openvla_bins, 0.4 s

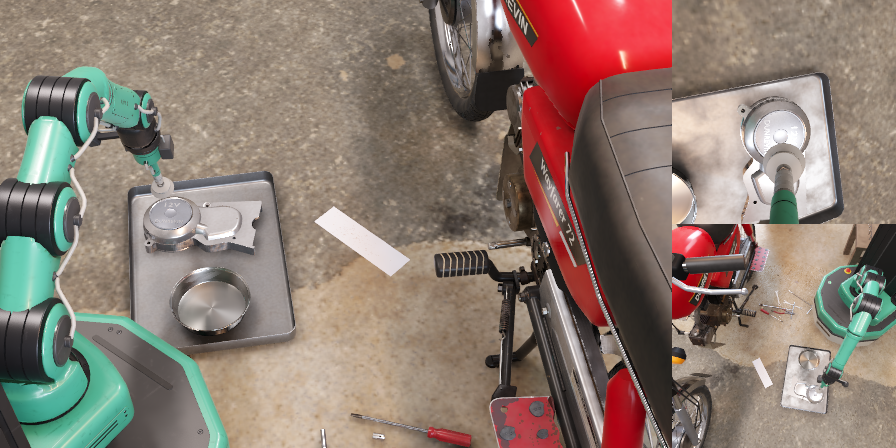R -330 -68 1988, 5 45 89, -6 -89 45, 40. Camera 1577, -2 -66 -75

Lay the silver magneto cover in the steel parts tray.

125 116 90 161 130 125 255
